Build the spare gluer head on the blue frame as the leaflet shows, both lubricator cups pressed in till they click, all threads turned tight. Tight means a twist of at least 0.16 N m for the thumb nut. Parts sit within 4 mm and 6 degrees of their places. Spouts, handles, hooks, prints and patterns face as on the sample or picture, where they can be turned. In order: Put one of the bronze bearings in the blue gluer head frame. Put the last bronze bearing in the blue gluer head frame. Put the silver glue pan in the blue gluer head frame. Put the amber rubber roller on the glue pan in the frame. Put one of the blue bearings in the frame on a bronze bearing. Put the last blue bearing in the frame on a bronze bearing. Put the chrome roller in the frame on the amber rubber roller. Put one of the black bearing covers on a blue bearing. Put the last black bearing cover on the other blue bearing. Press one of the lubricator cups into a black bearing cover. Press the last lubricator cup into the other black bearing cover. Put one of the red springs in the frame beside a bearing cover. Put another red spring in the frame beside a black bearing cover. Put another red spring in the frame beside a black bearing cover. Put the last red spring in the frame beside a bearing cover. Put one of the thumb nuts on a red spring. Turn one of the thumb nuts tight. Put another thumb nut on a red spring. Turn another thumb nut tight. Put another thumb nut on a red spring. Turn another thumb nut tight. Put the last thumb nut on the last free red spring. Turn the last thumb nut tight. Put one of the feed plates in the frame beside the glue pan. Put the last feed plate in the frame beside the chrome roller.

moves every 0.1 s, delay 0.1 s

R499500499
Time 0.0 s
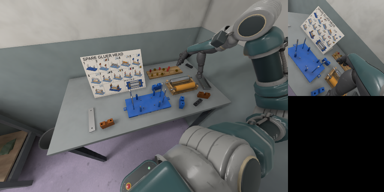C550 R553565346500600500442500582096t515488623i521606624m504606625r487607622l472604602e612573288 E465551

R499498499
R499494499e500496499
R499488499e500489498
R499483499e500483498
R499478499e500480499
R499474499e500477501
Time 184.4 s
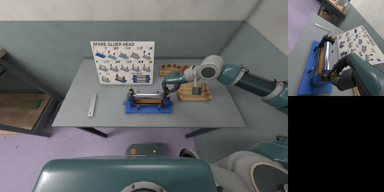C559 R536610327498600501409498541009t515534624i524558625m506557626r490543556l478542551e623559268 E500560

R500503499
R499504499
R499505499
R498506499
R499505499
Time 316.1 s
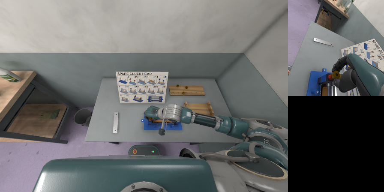C559 R513659302500600500411500546014t504534622i524560624m507565625r490542556l478541551e611595266 E500560

R496498497500520500500t525532484i497488495
R495498496500520501500i496486494m501486493
R495498496500520501500t524531485m502488494
R494498496500521500500
R492498493499519501500t511527488i498485494
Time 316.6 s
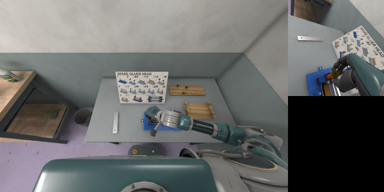C559 R513659303500600500434500576009t507536622i523563625m505556622r490543556l478541551e607603258 E500560

R490497492500513501500t511529487i498481494m500490496
R491497493
Rt514523490i496483494
Rt514518494i496486495m500492497
R492498493t513513497i497488496m500495498
R498498496t513507499i499492497m501499499r500499501l500500501
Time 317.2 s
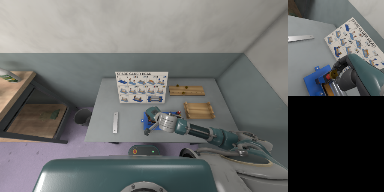C559 R513658303500600501447499585002t503542620i524562625m505555623r490543556l478541551e604606256 E500560

R503498500t512493502i499502499m501509501r500496504l501497503
R504499501t510482503i500509500m501516502r500498508l501498505
R502499500t510480503i500509500m500516502r500499505
Rt508483502i500508500m500509501r500500503l500500503
Rt503494501i499503500r500500502
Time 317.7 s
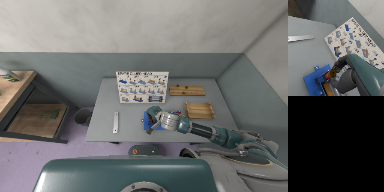C559 R515658304500600500446500584029t513526624i524570625m506570625r490540562l479539556e607604257 E500560

R496500498t500499500i499500500r500500502l500500502
R492500495t499502500r500500502
R492500494r500500502l501500502
hold
hold
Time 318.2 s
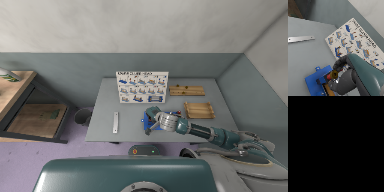C559 R514658303500600500447500585037t516521624i524573625m506573625r490540565l479539559e606606257 E500560

hold
R499499500500481500500t500503500i500499500m500499500
R499500499499462499500t500511498i500495499m500495499r500500498l500500499
R500500501500453499500t500504500i500498500m500498500r500500499l500501500
R500500501500453500500t499497500i500501500m500501500r500500501l500500501
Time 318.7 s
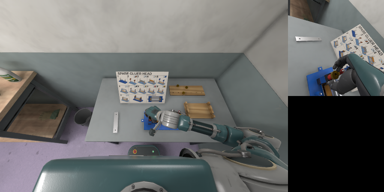C559 R513658303500600500427500568031t516525624i524571625m506571625r490540566l479539559e609600262 E500560

R500498501500455501500r500500501l500500501
R499498500499456501500t500500501i500499500m500499500
R499499500499455501500t500508500i500493500m500492500
R498499500500455500500t500511500i500489500m500489500
R499498498500468501500t500505500i500494500m500495500
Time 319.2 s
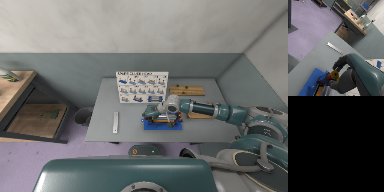C559 R514658303500600500400500494028t515526625i524569625m506568625r490540566l479539560e609586279 E500560

R499499497499485500500i500499500
R501500496t501516495i499495498m500494497r500500498l500500498
R501500495500500500500t502528488i498488496m499487494r500500497l501500497
R500500495500507500500t503533484i498485494m499484492r500500497
R499499496500514500500t504531486i498486495m499483492r500500497l501501497
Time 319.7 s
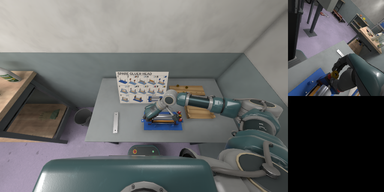C559 R514658302500600500406500465017t515532624i524563625m506565625r490540564l479539558e607586284 E500560

R498499496500518500500t505532486i498486495m500481492r500500497
R498499496500519500500r500500497l500500498
R497499496500519500500r500500497l500500498
R497499496500520500500
R497499497500520500500t510533486i497489496m499480491r500501497l500501498
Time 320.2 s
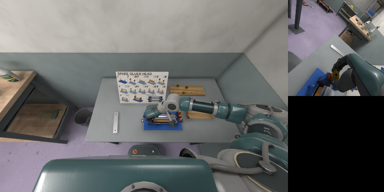C559 R514658302500600500400500497015t510532623i524560624m507565626r490540559l479540554e611586277 E500560

R497499497499519500500t512532485l500501498e504503489
R497499497500519500500t514533485
R497499498500520500500t516533485m497479490r499501499l500501499
R497499498500520500500
R497499499500520500500t520533485i498492497r500502499
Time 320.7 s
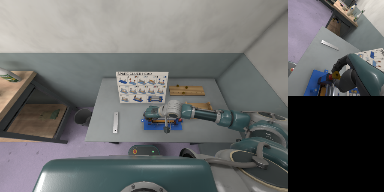C559 R513658301500600500404500527014t505533623i524558624m507565626r490541557l478541552e612589272 E500560

R496499499500520500500t522533485
R496498500500521500500
R496498500500521500500t526533485
R497498501501521500500i498496498
R499499503501521499500t497524488i499493497m501480491
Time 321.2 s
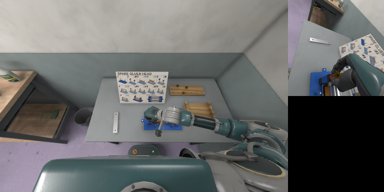C559 R512658302499600499420500560000t524547619i523556623m504563625r490543556l478542551e610598264 E500560

R502499500501521499500t494512494m501483492
R503499499501521500500t494508496m501485493
R503499498500520500500t492482508i500500501m502500501r500498507l501498506e492513491
R503500498500514499500
R503500499t492481507
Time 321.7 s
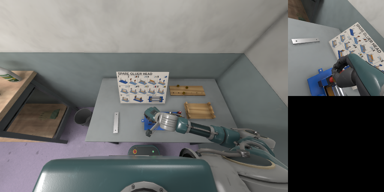C559 R512658302499600499442500581000t522552618i524560625m506561626r490542558l478541553e607605259 E500560

Rt491479506m500497499
Rt489477506r500500502l500500502
Rt488474506m500497498
Rt486472506m500497498r500500502
R501500499500500500500t485470505l500499501
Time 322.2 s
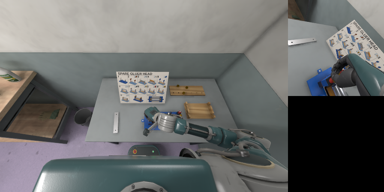C559 R511657302499600500446499584000t522546621i524560625m507560625r490541564l479540559e606606259 E500560

Rt484469504m500498499r500499501
Rt487479501
Rt501504500
Rt508515499m499496499
R500501500t508510499i500506500m499502499
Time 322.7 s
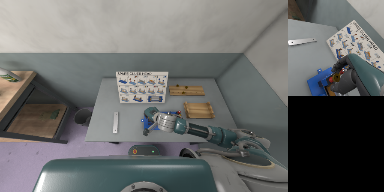C559 R510657302498600500445499584029t506517626i524560625m507562625r490540566l478539560e605606260 E500560

R503503499500501499500t505498499i500511500m499509499
R504504499501500498500t502493499i500512500m499512499
R502502499i500507500m499510500
R499500499500500500500t500498500m500504501
Rm501500501
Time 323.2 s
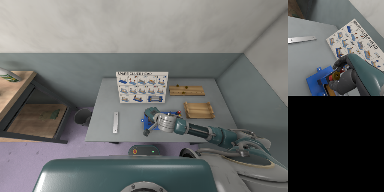C559 R512659302500600500445500584036t515521624i524572625m506573624r490540566l478539560e605606259 E500560

R500500500
R503500502m500499500
R505499503
hold
hold
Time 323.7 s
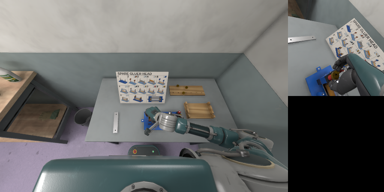C559 R513658303500600500446500584037t515521625i524572625m506573625r490540566l478539560e606605259 E500560

hold
hold
R499493499
R500485500
R506476504
R514473508500499499500t500499500i500501500
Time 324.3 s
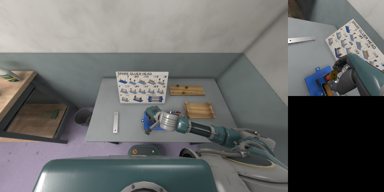C559 R514654304500600500446500584037t515521625i524572625m506573625r490540566l478539560e608603260 E500560

R525477515500497500500
R533485521500497500500
R539492525500497500500
R539497526500497500500
R540500526500497500500
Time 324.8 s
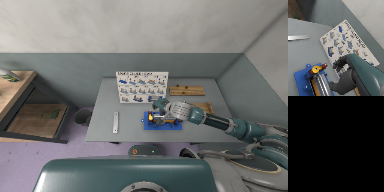C559 R527646312500600500442500582038t515520625i524573625m506573625r490540566l478539560e617588260 E500560

R539501526500497500500
R540502525501497500500
R538502524501497500500
R531501519
R520500513500499500500
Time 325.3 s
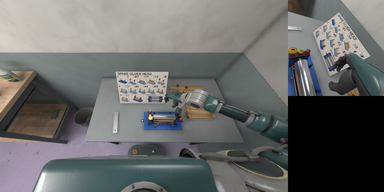C559 R548647326500600500438500578038t515520625i524573625m506573625r490540566l478539560e623574257 E500560

R509501506
R502500501
hold
hold
hold
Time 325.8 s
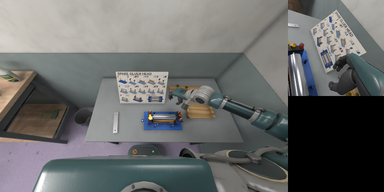C559 R554647330499600500437499578038t515520625i524573625m506573625r490540566l478539560e624572256 E500560

hold
B504500500
B513500500
R499500500 B526500500
B535500500
B536500501
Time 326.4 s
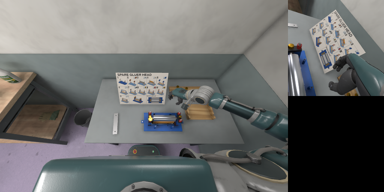C559 R554647331500600501437499578038t515520625i524573625m506573625r490540566l478539560e624572258 E500560

B529500501
B515500500
hold
hold
hold
